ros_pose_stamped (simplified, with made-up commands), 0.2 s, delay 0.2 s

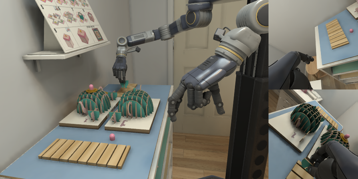R 458 -382 108, -1 0 -100, 39 92 0, 0, tips 16 41 124, 21 55 124, 3 53 122, -10 41 66, -22 39 60. L 434 359 223, 0 -1 -100, -99 17 0, 96, tips 15 12 123, 24 -105 125, 6 -106 126, -10 -40 66, -21 -39 60. Base. Camera 682 744 436, -23 -92 -32, -96 26 -6
right_pose: {position: {x: 0.4585, y: -0.3815, z: 0.1082}, orientation: {x: -0.200, y: -0.980, z: 0.002, w: 0.002}}
right_gripper: {position: 0.0000}
right_thumb: {thumb_x: 0.0155, thumb_y: 0.0412, thumb_z: 0.1239}
right_index: {index_x: 0.0212, index_y: 0.0555, index_z: 0.1243}
right_middle: {middle_x: 0.0033, middle_y: 0.0528, middle_z: 0.1224}
right_ring: {ring_x: -0.0097, ring_y: 0.0406, ring_z: 0.0664}
right_little: {little_x: -0.0217, little_y: 0.0386, little_z: 0.0597}
left_pose: {position: {x: 0.4340, y: 0.3588, z: 0.2232}, orientation: {x: 0.644, y: -0.765, z: 0.002, w: 0.003}}
left_gripper: {position: 0.0960}
left_thumb: {thumb_x: 0.0149, thumb_y: 0.0123, thumb_z: 0.1230}
left_index: {index_x: 0.0239, index_y: -0.1046, index_z: 0.1247}
left_middle: {middle_x: 0.0062, middle_y: -0.1062, middle_z: 0.1256}
left_ring: {ring_x: -0.0097, ring_y: -0.0401, ring_z: 0.0661}
left_little: {little_x: -0.0208, little_y: -0.0390, little_z: 0.0597}
base: {forward: 0.0000, left: 0.0000, turn_left: 0.000}

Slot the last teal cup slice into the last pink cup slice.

right_pose: {position: {x: 0.4554, y: -0.2825, z: 0.1325}, orientation: {x: -0.186, y: -0.983, z: 0.003, w: 0.007}}
right_thumb: {thumb_x: 0.0164, thumb_y: 0.0552, thumb_z: 0.1184}
right_index: {index_x: 0.0209, index_y: 0.0498, index_z: 0.1224}
right_middle: {middle_x: 0.0043, middle_y: 0.0477, middle_z: 0.1199}
right_ring: {ring_x: -0.0097, ring_y: 0.0406, ring_z: 0.0665}
right_little: {little_x: -0.0215, little_y: 0.0386, little_z: 0.0597}
left_pose: {position: {x: 0.4343, y: 0.3594, z: 0.2233}, orientation: {x: 0.644, y: -0.765, z: 0.002, w: 0.003}}
left_thumb: {thumb_x: 0.0149, thumb_y: 0.0126, thumb_z: 0.1231}
left_index: {index_x: 0.0239, index_y: -0.1060, index_z: 0.1245}
left_middle: {middle_x: 0.0061, middle_y: -0.1061, middle_z: 0.1258}
left_ring: {ring_x: -0.0098, ring_y: -0.0403, ring_z: 0.0661}
left_little: {little_x: -0.0205, little_y: -0.0390, little_z: 0.0598}
base: {forward: 0.0000, left: 0.0002, turn_left: 0.000}
